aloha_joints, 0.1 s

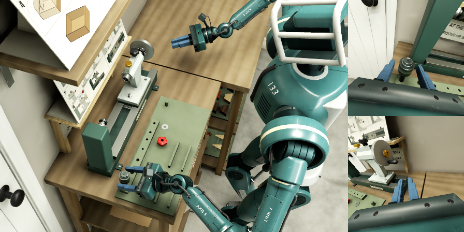R joints -15 92 -22 122 -58 -25 -44, 470 -341 164, 92 29 -26, 30 -96 0, 12. L joints 11 52 -36 114 -7 -37 -119, 532 251 92, 92 -14 -37, -15 -99 0, 58. Torso joints 451. Base. Camera 305 867 1324, 7 -59 -80, -98 -17 4
[0.194, 0.902, -0.633, 1.989, -0.128, -0.654, -2.070, 0.53, -0.269, 1.607, -0.384, 2.129, -1.004, -0.439, -0.773, 0.11, 0.451, 0.000, 0.000, 0.000]

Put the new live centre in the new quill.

[0.207, 0.892, -0.640, 1.970, -0.125, -0.647, -2.076, 0.53, -0.269, 1.607, -0.384, 2.129, -1.005, -0.440, -0.772, 0.11, 0.451, 0.000, 0.000, 0.000]
